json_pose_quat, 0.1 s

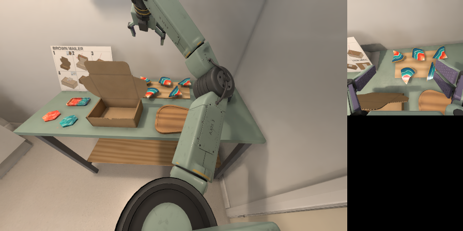R 886 28 367, 66 2 -75, -17 -97 -18, 120. Base. Camera 235 -10 515, 68 -8 -73, -12 -99 0
{"arm": {"position": [0.886, 0.028, 0.367], "rotation": [0.054, -0.929, 0.112, -0.349], "gripper": 0.120}, "base": [0.000, 0.000, 0.000]}

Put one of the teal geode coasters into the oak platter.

{"arm": {"position": [0.892, 0.007, 0.334], "rotation": [-0.001, -0.933, 0.109, -0.343]}}
